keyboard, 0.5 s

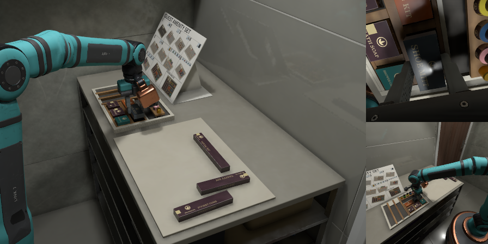R -178 691 1192, 0 100 0, 91 0 42, 40. Camera 744, 0 53 85, 100 -1 0

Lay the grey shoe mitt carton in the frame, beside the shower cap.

> d1 f11 x4
